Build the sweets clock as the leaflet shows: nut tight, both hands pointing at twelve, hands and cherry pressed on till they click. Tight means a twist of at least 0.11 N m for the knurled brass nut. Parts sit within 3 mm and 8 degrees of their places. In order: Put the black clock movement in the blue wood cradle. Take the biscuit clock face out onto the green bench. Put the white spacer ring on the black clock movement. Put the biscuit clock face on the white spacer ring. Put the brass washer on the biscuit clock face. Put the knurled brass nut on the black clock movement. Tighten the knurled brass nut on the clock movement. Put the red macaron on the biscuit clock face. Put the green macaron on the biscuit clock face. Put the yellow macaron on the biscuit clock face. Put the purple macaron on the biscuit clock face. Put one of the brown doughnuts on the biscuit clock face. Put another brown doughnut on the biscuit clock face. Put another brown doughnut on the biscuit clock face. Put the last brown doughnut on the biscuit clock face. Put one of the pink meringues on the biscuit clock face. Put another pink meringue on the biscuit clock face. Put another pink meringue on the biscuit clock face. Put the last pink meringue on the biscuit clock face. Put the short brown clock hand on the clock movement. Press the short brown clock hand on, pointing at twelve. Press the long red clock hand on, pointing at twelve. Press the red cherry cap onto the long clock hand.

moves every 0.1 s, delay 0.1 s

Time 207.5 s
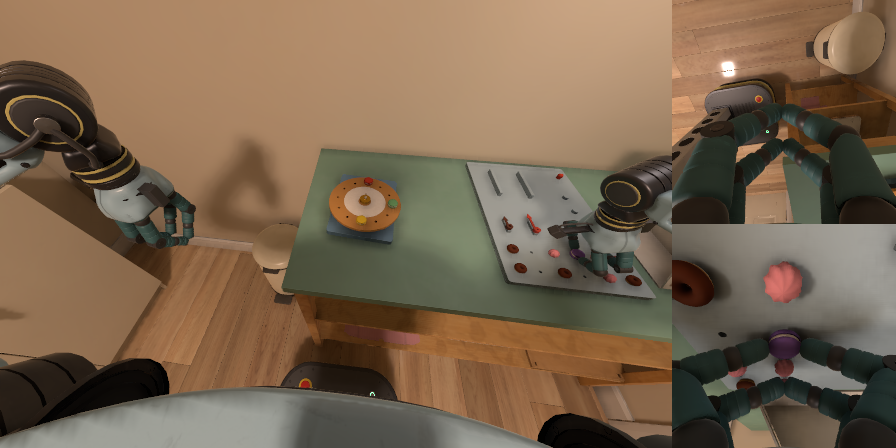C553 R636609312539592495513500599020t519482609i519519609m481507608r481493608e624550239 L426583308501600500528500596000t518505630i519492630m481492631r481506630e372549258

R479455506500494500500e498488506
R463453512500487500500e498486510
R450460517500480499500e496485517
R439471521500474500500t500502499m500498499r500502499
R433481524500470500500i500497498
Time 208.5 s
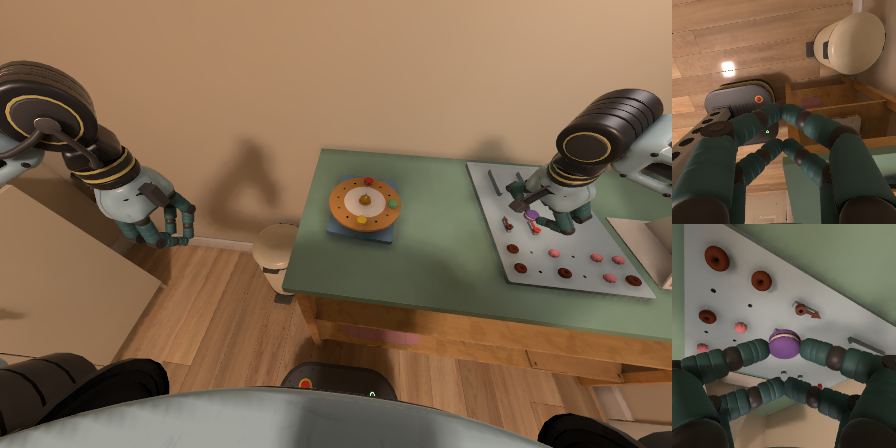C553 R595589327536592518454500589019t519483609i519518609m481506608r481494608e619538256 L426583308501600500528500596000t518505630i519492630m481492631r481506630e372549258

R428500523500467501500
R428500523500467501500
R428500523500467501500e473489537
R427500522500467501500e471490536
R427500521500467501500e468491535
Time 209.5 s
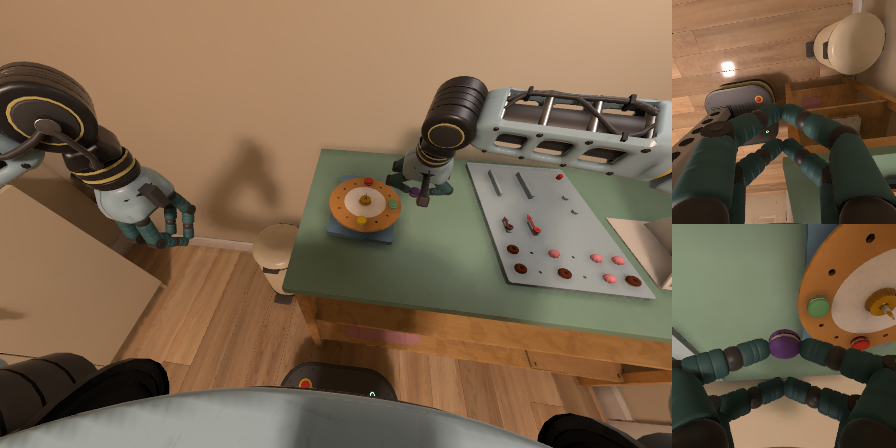C553 R539589346509592537402501522019t519483609i519518609m481506608r481494608e597532282 L426583308501600500528500596000t518505630i519492630m481492631r481506630e372549257

R427500519501468501500
R427503518501471502500
R430507517501475502500
R441516514501482501500
R455523510501488501500
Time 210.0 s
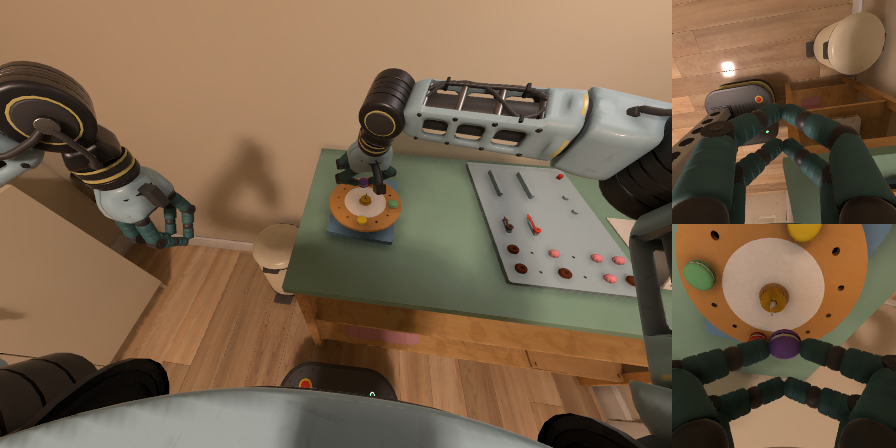C553 R506590354491592537403500477019t519483609i519518609m481506608r481494608e575535295 L426583308501600500528500596000t518505630i519492630m481492631r481506630e372549257

R472525506501493501500
R486521503e488509504
hold
R499506499t500502499m500498499r500502499
Rt500501500i500498499m500499500r500501500
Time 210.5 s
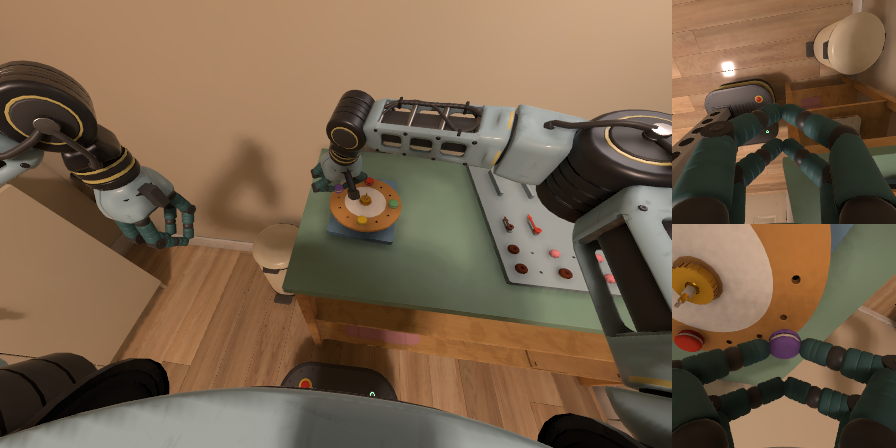C553 R497598357488592537405500469019t519483609i519518609m481506608r481494608e569539297 L426583308501600500528500596000t518505630i519492630m481492631r481506630e372549257

hold
Rt500501499m500499499
hold
hold
Lm500503498
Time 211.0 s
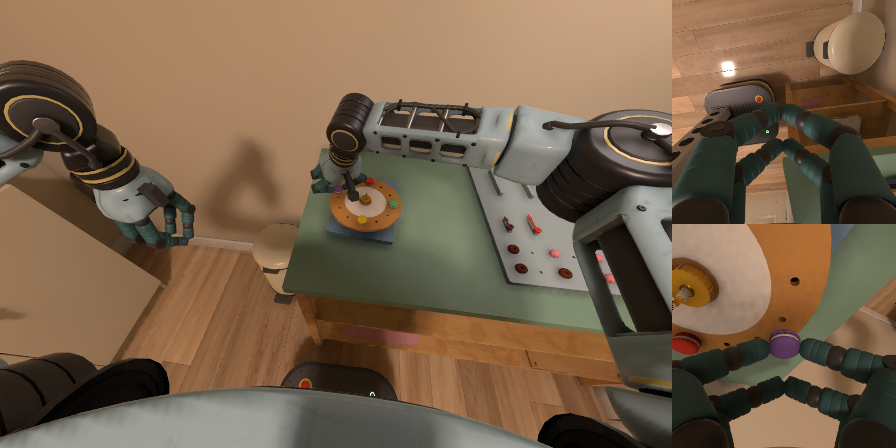C553 R497598357488592537405500469020t519482609i519519609m481507609r481493609e569539297 L426583308501600500528500596000t518505630i519492630m481492631r481506630e372549257

R501500499
R502500499
hold
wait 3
R501503499
R501506499
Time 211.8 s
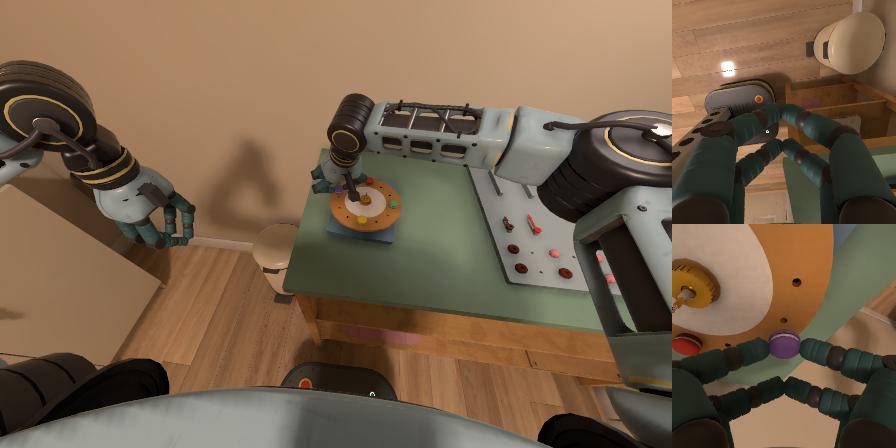C553 R497598357488592537405500469020t519482609i519519609m481507609r481493609e569539297 L426583308501600500528500596000t518505630i519492630m481492630r481505630e372549257

R501509499
R501509499
R501508499
R501506499
R501505499
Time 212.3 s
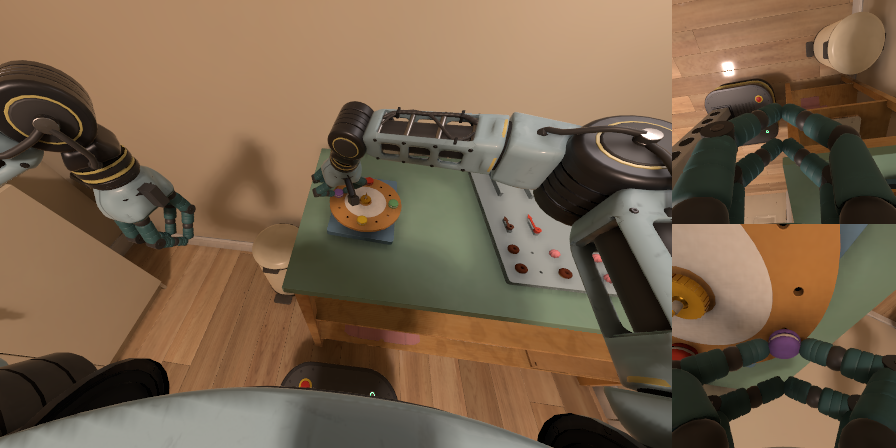C553 R497602357488592537405500469020t519482609i519519609m481507609r481493609e569541297 L426583308501600500528500596000t518505630i519492630m481492630r481505630e372549257

R501504499
R501503499
hold
hold
hold
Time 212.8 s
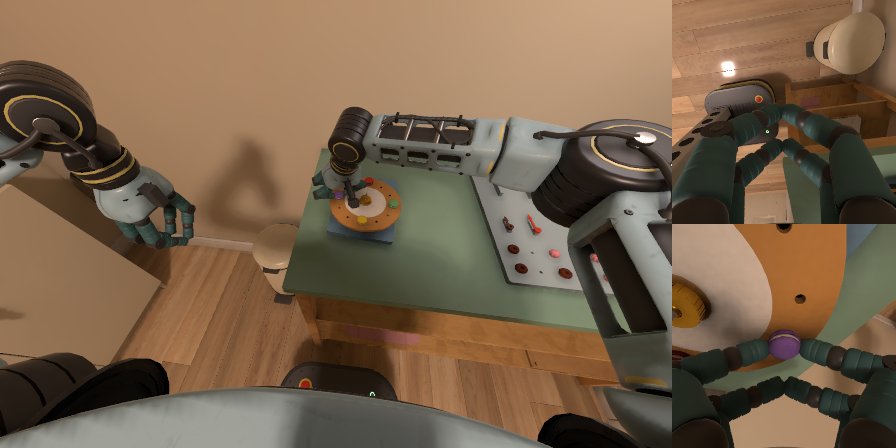C553 R497603357488592537405500469020t519482609i519519609m481507609r481493609e569542297 L426583308501600500528500596000t518505630i519492630m481492630r481505630e372549257

Rt500501500i500499500
Rt500500501i500499500m500499500r500499500
Rt500498500i500502500m500502500r500498500
Rt500495500i500505500m500505500r500495500
Rt500491502i500509503m500517500r500484500
Rt500490503i500509504m500516501r500484501
Rt500491503i500509503
Ri500507503m500506500r500494500
Rt500494502i500502501
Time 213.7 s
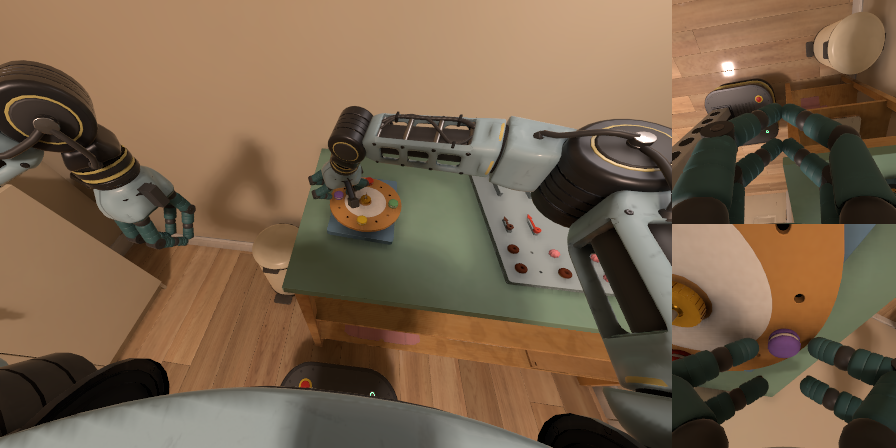C553 R497603357488592537405500469037t519474610i519527612m481523610r481477610e569541298 L426583308501600500528500596000t518505630i519492630m481492630r481505630e372549258

Ri500498498
R501501499i500497497
Rt500494502
R502495499
R503486499t500494502
R514475495501501501500
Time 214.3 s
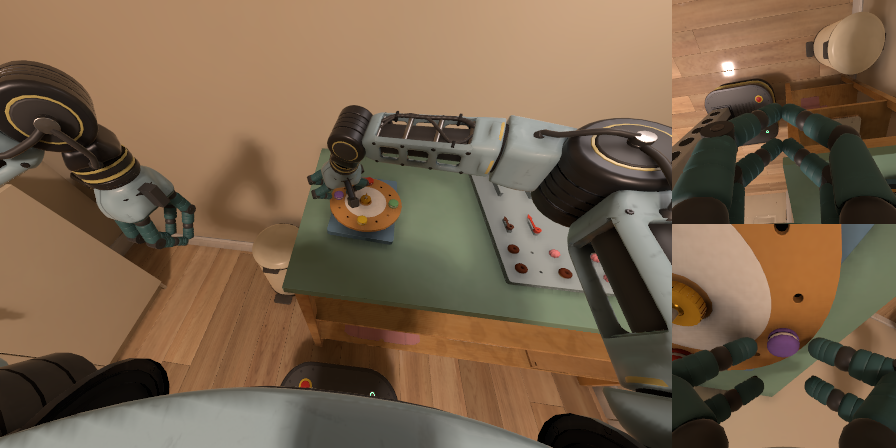C553 R498602357488592537405500469037t519472613i519525610m481525609r481475610e570541297 L426583308501600500528500596000t518505630i519492630m481492630r481505630e372549257

R532466488501502501500t500501498
R554468481500505500500t500503497e549482481
R571477475500508500500t500503497e561484472
R581488472499510500500
R585496470499511500500 Lm500504499
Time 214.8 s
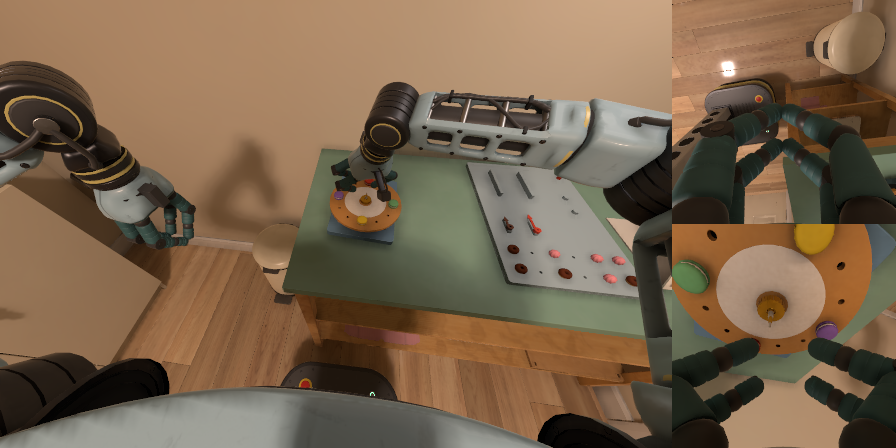C553 R518591350490591539403500476034t519475610i519525610m481525609r481475610e589535289 L426583308501600500528500596000t518505630i519492630m481492630r481505630e372549257

R587499469499512499500
R587500469499512499500e559507446
R587500469499512499500e553509441
R587501469498512500500e547511436
R587501469498513500500
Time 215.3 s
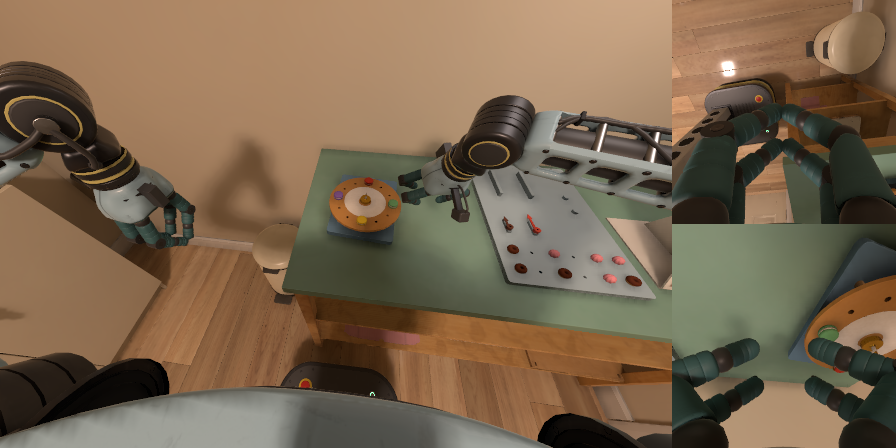C553 R550591339496591540400499490034t519475610i519525610m481525609r481475610e610537271 L426583308501600500528500596000t518505630i519492630m481492630r481505630e372549257

R586501469499513499500
R585503469499512499500
R585508469499512499500
R576518472499510499500
R561530477499508499500
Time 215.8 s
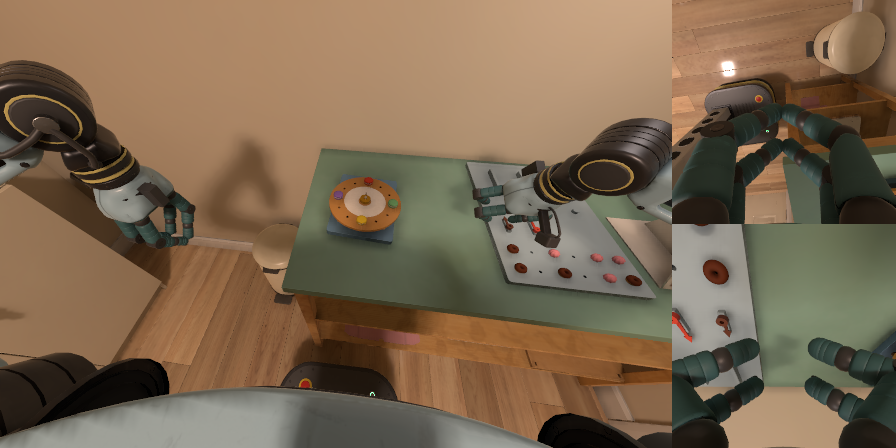C553 R588593326502592540400499508034t519475610i519525610m481525609r481475610e625548238 L426583308501600500528500596000t518505630i519492630m481492630r481505630e372549258

R541534484
R523531491499503499500
R510522495
hold
hold
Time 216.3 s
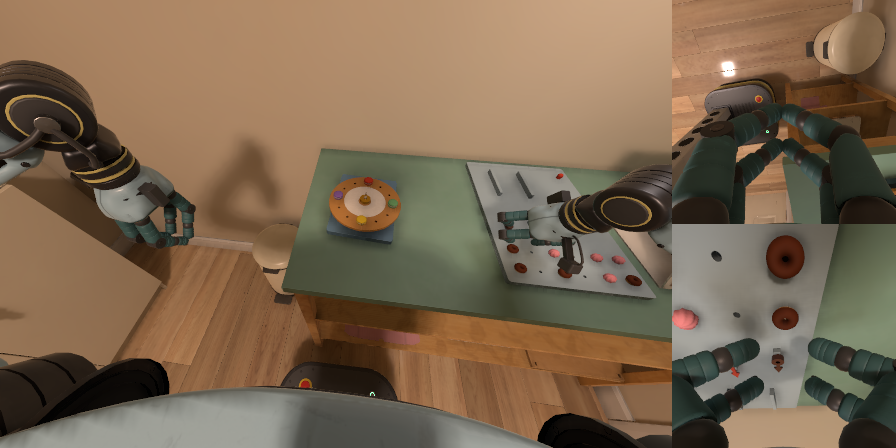C553 R598604322505592539401499513034t519475610i519525610m481525609r481475610e625552230 L426583308501600500528500596000t518505630i519492630m481492630r481505630e372549258

hold
hold
R500500499 Lr500497498
Lm500503498
R499500499
hold
Lm500503499r500497499
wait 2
R499504499t500501499i500498499m500498499r500502499
R498509499t500503499i500495498m500495498r500505498
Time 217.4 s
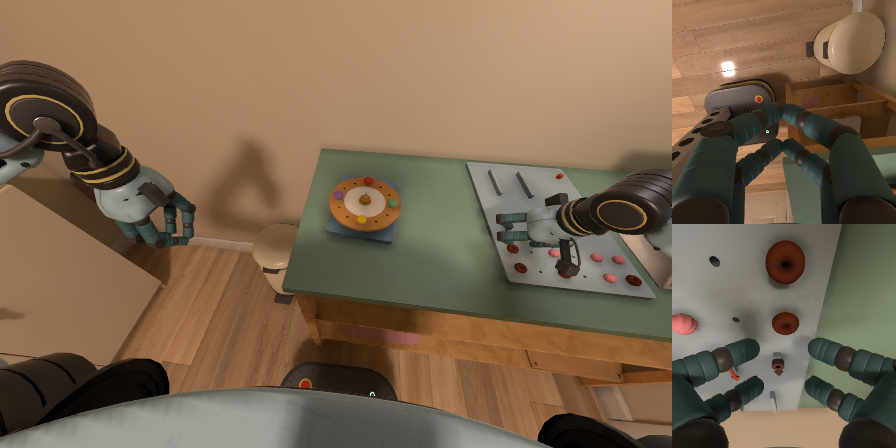C553 R598605322505592539401500513034t519475610i519525610m481525609r481475610e625552230 L426583308501600500528500596000t518505630i519492630m481492630r481506630e372549258

R498511499t500501499i500498499m500498499r500502499
R499510499t500501500m500500501r500499500
R499508499i500501501r500498501
R500506499m500501501
hold
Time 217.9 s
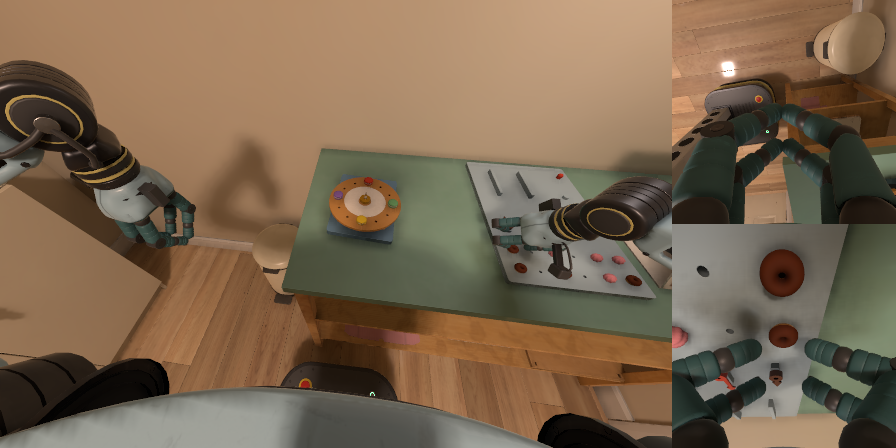C553 R598609322505592539401500513030t519477609i519523609m481523609r481477609e625552231 L426583308501600500528500596000t518505630i519492630m481492630r481506630e372549258

hold
hold
Lm500504499r500496499
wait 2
Rt500505500i500495500m500495500r500505500
hold
Rt500505500i500495500m500495500r500505500
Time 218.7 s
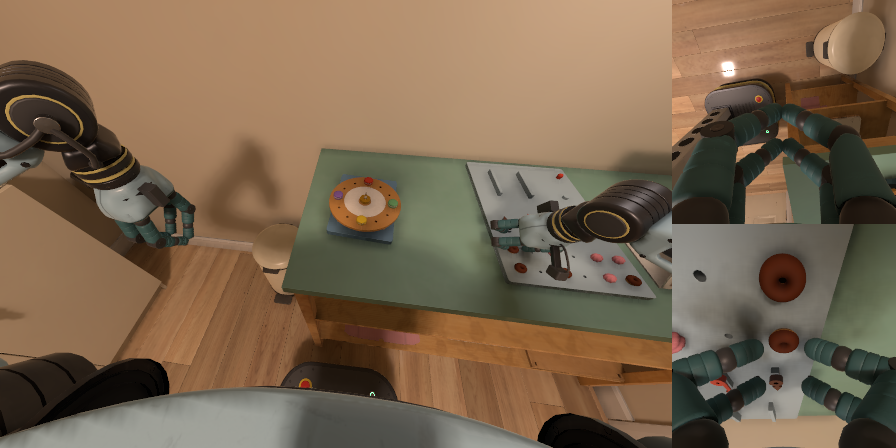C553 R598610322505592539401500513024t519480609i519520609m481520609r481479609e625552231 L426583308501600500528500596000t518505630i519492630m481492631r481505631e372549258

Rt500505500i500495500m500495500r500505500
Rt500505500i500495500m500495500r500505500
Rt500505500i500495500m500495500r500505500
Rt500505500i500495500m500495500r500505500
Rt500499500i500501500m500495500r500505500
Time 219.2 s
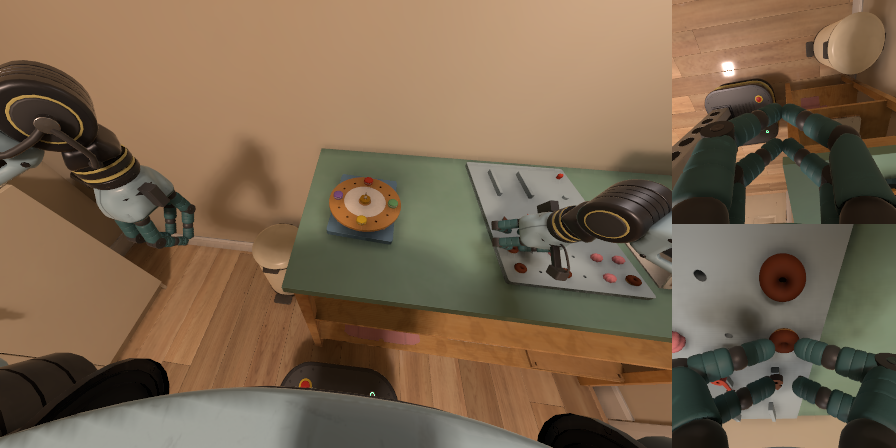C553 R598609322505592539401500513012t519486609i519515610m481513609r481486609e625552231 L426583308501600500528500596000t518505630i519492630m481492631r481505631e372549258

Rm500495500r500505500
Ri500501499m500495500r500505500
Rm500495500r500505500
Rm500495500r500505500 Lr500497498
Rt500502499i500497498m500498498r500502498
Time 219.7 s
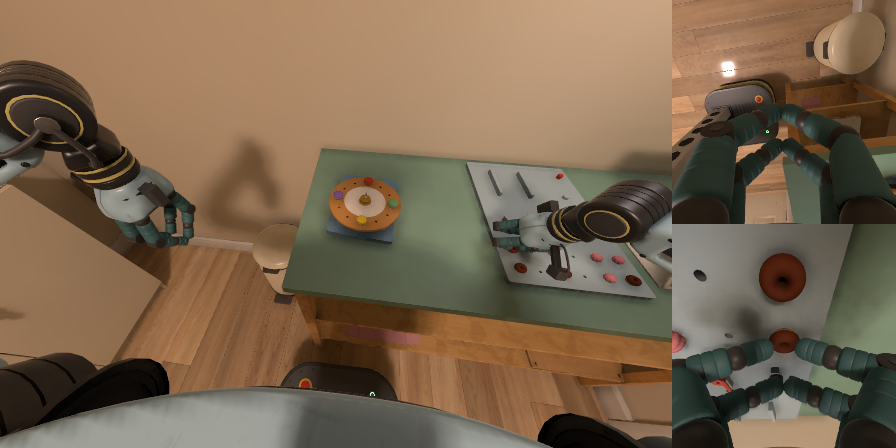C553 R598610322505592539401500513014t519485609i519516609m481506610r481493610e625552231 L426583308501600500528500596000t518505630i519492630m481492631r481505630e372549258

Rt500503499i500495498m500498497r500502497
Rt500503499i500495498m500497497r500503497 Lm500503498
R499499500m500497497
R499498500t500503498i500495497m500496497r500504497
R500496500t500504498i500494497 Lm500503499
R500491499m500495497r500505497
R499484499t500505497i500493496m500495496r500505496
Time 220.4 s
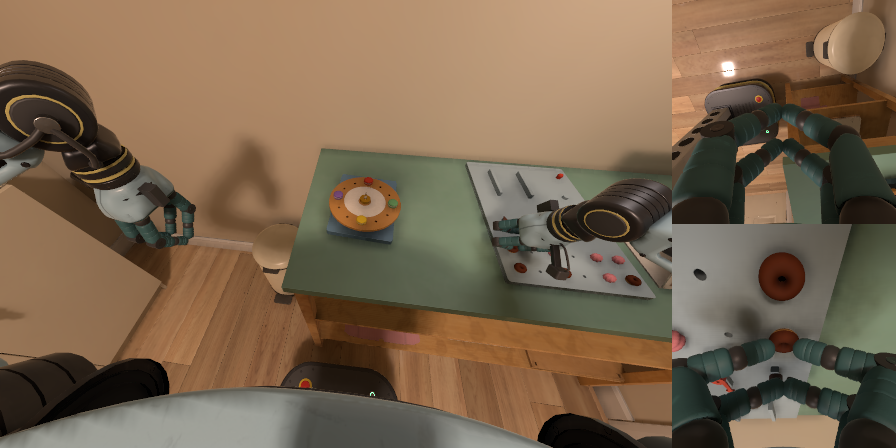C553 R598609322505592539401500513012t519486609i519514609m481506608r481494608e625552231 L426583308501600500527500596000t518505630i519492630m481492630r481506630e372549258

R490475504i500492495m500494496r500506496
R476467513
R459467523500501499500t500506496i500490494m500493495r500507495e496481543
R444476531500502499500e490474560
R434486536500503500500t500507495i500489492m500492494r500508494
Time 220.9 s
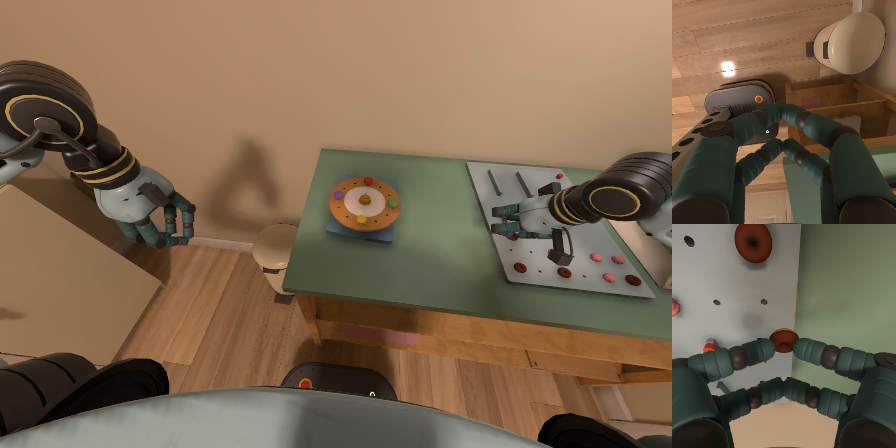C553 R589598327505592539401500514012t519486609i519514609m481505608r481494608e624547243 L426583308501600500528500596000t518505630i519492630m481492630r481506630e372549258

R430494538500503500500
R428497538
R427499538501502500500e458484570
R427499538501503501500e450485566
R427500538501503501500
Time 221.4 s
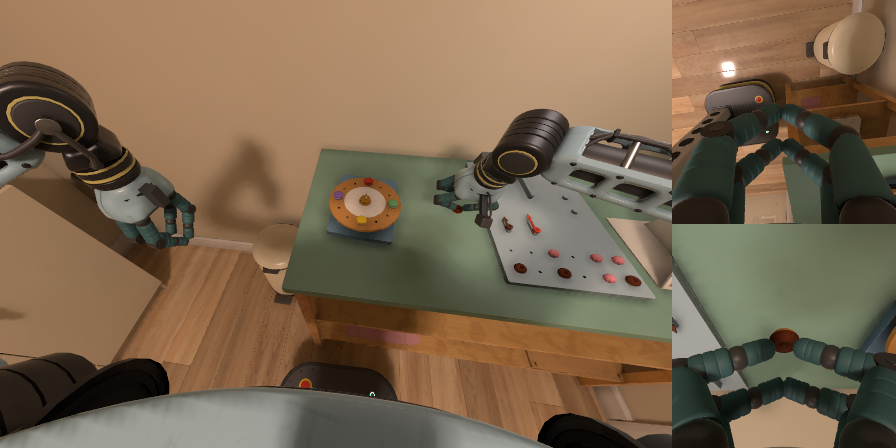C553 R564596341508592538401501517012t519486609i519514609m481505608r481494608e614540267 L426583308501600500528500596000t518505630i519492630m481492630r481506630e372549257

R431500536
R439500532501502501500
R452501525
R468503516i500488491m500491493r500509493 Lm500504499r500496499
R482504509
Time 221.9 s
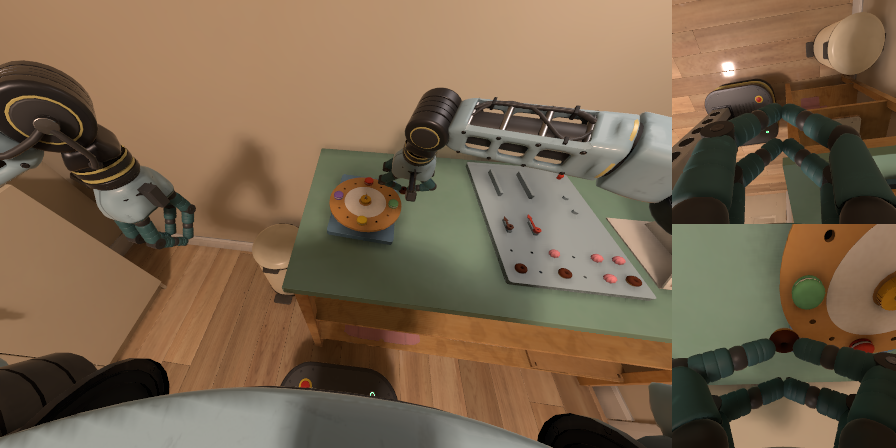C553 R537596356509593537402501521012t519486609i519514609m481505608r481494608e592537288 L426583308501600500528500596000t518505630i519492630m481492630r481506630e372549257

hold
hold
hold
hold
hold
hold
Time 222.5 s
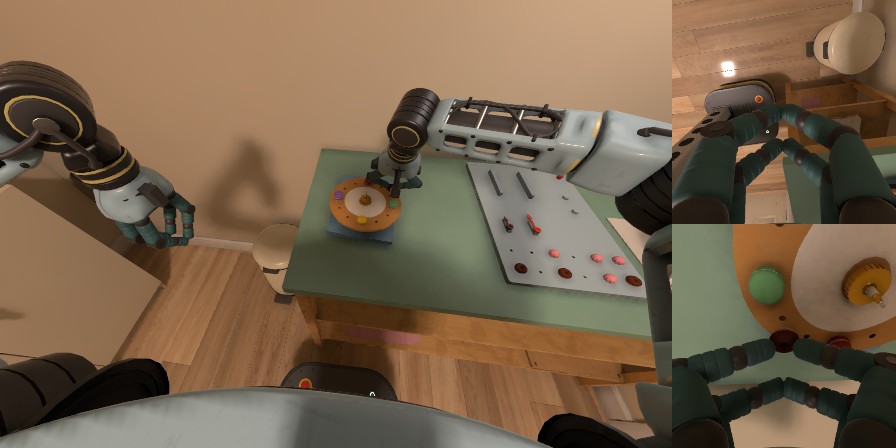C553 R533597358508592538402500521012t519486609i519514609m481505608r481494608e588538290 L426583308501600500528500596000t518505630i519492630m481492631r481505631e372549257

R502499499
hold
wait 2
R502504499
R502507498
R502510498
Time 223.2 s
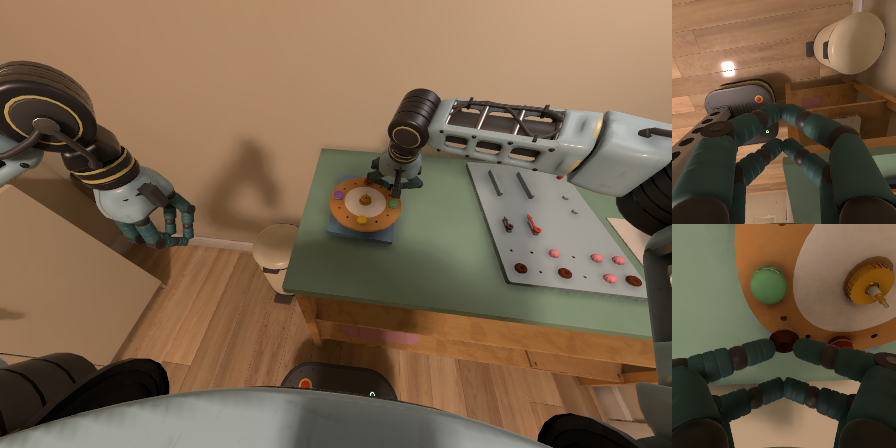C553 R533598358508592538402500521012t519486609i519514609m481505608r481494608e588538290 L426583308501600500528500596000t518505630i519492630m481492631r481505631e372549257

R501509499 Lr500497498
R501508499 Lm500503498
R501506499
R501505499
R501505499e498499501
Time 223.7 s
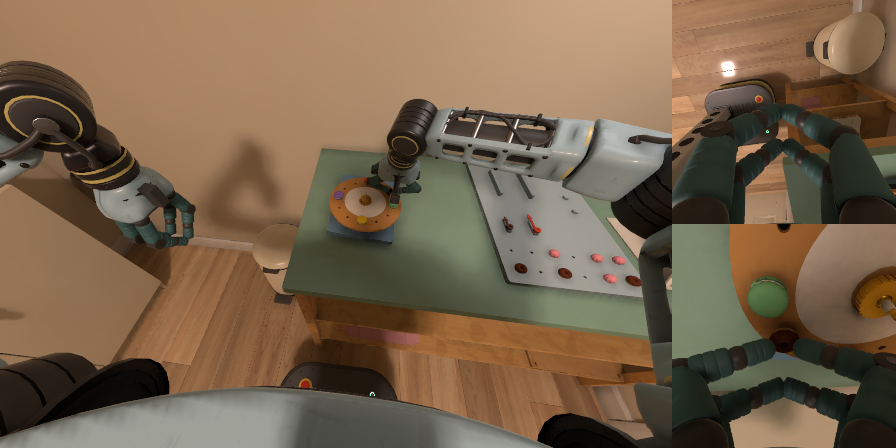C553 R533601358508592538402500521012t519486609i519514609m481505608r481494608e588540290 L426583308501600500528500596000t518505630i519492630m481492630r481506630e372549257

hold
R501502499
hold
hold
Rt500505497i500490493m500493495r500507495
